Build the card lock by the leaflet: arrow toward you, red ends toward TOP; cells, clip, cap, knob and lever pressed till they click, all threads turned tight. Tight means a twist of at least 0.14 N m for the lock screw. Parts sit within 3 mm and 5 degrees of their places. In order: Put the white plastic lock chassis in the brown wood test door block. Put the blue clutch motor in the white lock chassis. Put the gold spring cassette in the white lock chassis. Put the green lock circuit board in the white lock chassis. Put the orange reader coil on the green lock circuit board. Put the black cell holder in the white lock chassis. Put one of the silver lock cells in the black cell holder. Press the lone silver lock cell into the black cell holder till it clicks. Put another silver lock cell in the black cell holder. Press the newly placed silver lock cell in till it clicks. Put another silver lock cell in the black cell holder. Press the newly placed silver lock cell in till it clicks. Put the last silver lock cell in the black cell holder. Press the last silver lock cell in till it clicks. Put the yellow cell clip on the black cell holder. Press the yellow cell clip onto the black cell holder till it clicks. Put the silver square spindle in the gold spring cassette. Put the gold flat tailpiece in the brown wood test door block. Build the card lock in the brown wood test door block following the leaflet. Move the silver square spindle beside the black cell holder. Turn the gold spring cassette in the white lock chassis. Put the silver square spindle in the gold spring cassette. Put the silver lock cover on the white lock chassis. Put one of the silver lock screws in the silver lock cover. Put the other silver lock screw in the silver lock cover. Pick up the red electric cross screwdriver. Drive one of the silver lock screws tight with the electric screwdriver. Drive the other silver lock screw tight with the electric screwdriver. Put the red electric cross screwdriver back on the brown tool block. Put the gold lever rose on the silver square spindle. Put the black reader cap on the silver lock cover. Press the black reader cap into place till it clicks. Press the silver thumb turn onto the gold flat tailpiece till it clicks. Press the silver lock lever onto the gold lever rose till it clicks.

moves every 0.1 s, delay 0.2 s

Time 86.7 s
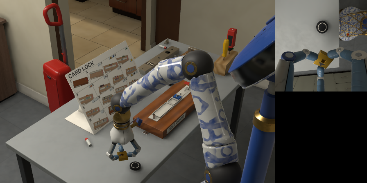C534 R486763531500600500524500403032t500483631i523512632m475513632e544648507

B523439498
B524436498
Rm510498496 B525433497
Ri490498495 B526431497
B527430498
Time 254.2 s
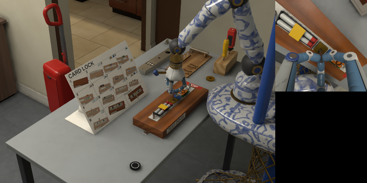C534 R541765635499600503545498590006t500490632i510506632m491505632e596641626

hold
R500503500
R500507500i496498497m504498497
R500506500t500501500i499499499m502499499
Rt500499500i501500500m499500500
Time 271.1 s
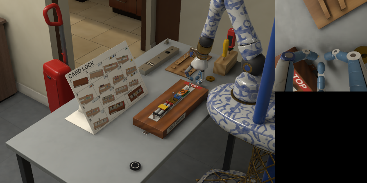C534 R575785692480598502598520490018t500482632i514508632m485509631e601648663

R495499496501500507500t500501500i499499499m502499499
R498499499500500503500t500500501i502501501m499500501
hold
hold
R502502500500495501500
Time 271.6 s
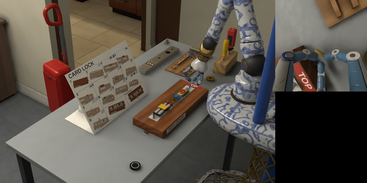C534 R573785690473596503596527491018t500483632i515509632m485508632e610648668

R503504499500489501500
R503505499500486500500
R502505499500487500500
R501505500500492500500
R501506500
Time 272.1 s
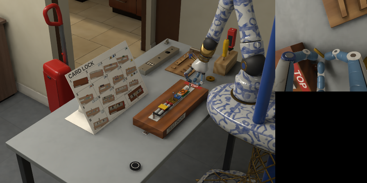C534 R574787690472596498596528507019t500483632i515509632m485509632e611650671

R500506500
R500506500
hold
R500501500
hold
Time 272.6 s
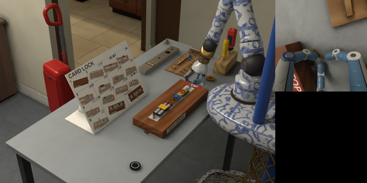C534 R574789690472596497596528509019t500483632i515509632m485508632e612652675

Rt500505500i496498500m504498500
hold
Rt500505500i496498500
Rt500504500i496498500m504498500
Rt500504500i496498500m504498500
Rt500504500i496498500m504498500
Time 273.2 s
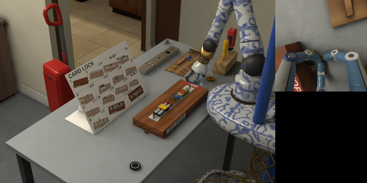C534 R574790690472596497596528509010t500488632i511507632m488507632e612652675

Rt500505500i496497500m504498500
Rt500505500i501500500m500501500
Rt500500499i498499498m503499498
Rt500501498i495497496m505497496
Rt500502498i494496496m506496496
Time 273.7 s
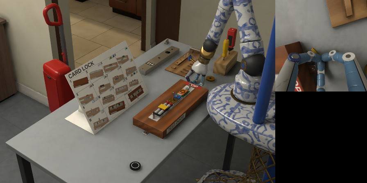C534 R574789690472596497596528509002t500494633i509505633m491506633e612652675

hold
hold
R500499500i495497497
R500498500
R500497500
R500495501
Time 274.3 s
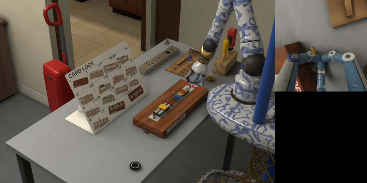C534 R574789690472596497596528509000t500493632i507504632m493505632e612652675

R501493502
R502492504
R502492504
R502494504
R501497502t500502499i497498498m503498498
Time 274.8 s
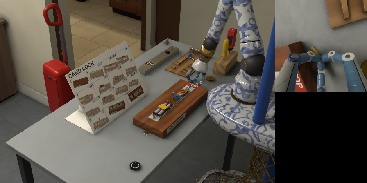C534 R575786691472596497596528509000t500493632i507504632m493505632e611649671

hold
hold
R498499501500501499500t500499501i499500500m500499500
R496498502500502498500t500489505i510506505m490505505
R495498502501503496500t500474509i522513508m478513508
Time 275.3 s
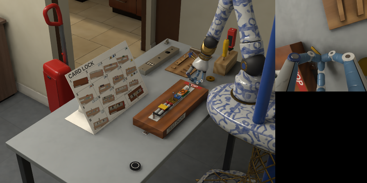C534 R575785692472596497596528509000t500493632i507504632m493505632e610649669

R495498502502504495500t500474507i525514508m475515508
R495498502502505495500t500479504
R495498502501505496500
R496499502501504496500i504502500
R496499502501504495500i502501500
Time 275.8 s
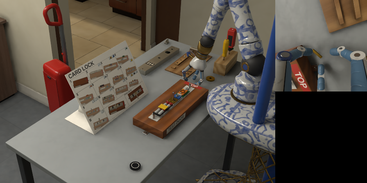C534 R573784693479598501598521503057t500464641i531518641m468519641e602648664

R496498502501504495500t500499500
R495498502501504495500t500499500
R496498502502504495500
R496499501501504495500
R496499502501505495500
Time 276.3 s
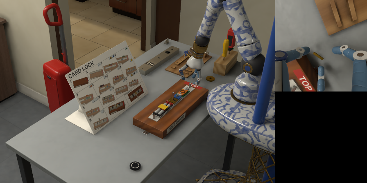C534 R571783694488599504599512496063t500461642i534520641m466520641e593648657

R495499503501505495500
R495499502501504496500
R495499502501503496500
R497500502
R497501502
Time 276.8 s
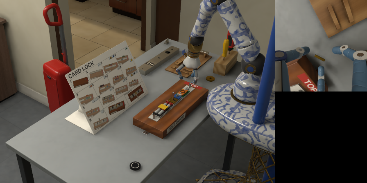C534 R569783695495600506599506489063t500461641i534520641m466520641e586650652

hold
hold
hold
R500504500
R501507500
R501509500
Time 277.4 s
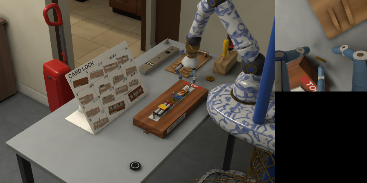C534 R568783696497600506599504488063t500461641i534520641m466520641e584651652

R501508499
R501505501500501500500
R501502503
R502500504
R502500505
